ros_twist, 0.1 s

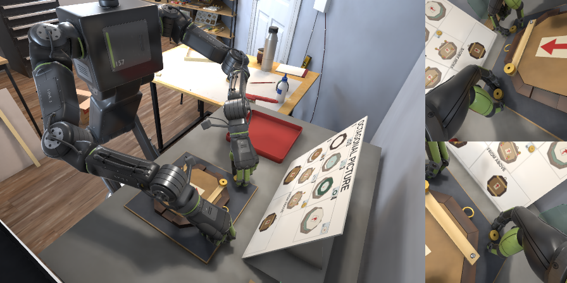R 664 -181 25, 0 0 -100, 87 50 0, 33, tips 15 23 124, 24 71 125, 6 71 125, -10 40 61, -22 40 55. L 586 23 25, 0 0 -100, -85 52 0, 33, tips 15 -23 124, 24 -71 125, 6 -71 125, -10 -41 61, -21 -39 56. Base. Camera 876 -457 632, -50 59 -64, 75 67 4

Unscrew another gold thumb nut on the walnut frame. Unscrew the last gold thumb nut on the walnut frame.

right_twist: {linear: {x: 0.002, y: -0.001, z: 0.049}, angular: {x: 0.00, y: 0.00, z: 0.00}}
right_gripper: {position: 0.033}
right_thumb: {thumb_x: 0.000, thumb_y: 0.000, thumb_z: 0.000}
right_index: {index_x: 0.000, index_y: 0.000, index_z: 0.000}
right_middle: {middle_x: 0.000, middle_y: 0.000, middle_z: 0.000}
right_ring: {ring_x: 0.000, ring_y: 0.000, ring_z: 0.000}
right_little: {little_x: 0.000, little_y: 0.000, little_z: 0.000}
left_twist: {linear: {x: 0.001, y: -0.002, z: 0.032}, angular: {x: 0.00, y: 0.00, z: 0.00}}
left_gripper: {position: 0.034}
left_thumb: {thumb_x: 0.000, thumb_y: 0.000, thumb_z: 0.000}
left_index: {index_x: 0.000, index_y: 0.000, index_z: 0.000}
left_middle: {middle_x: 0.000, middle_y: 0.000, middle_z: 0.000}
left_ring: {ring_x: 0.000, ring_y: 0.000, ring_z: 0.000}
left_little: {little_x: -0.005, little_y: 0.002, little_z: 0.012}
cmd_vel: {linear: {x: 0.000, y: 0.000}, angular: {z: 0.00}}
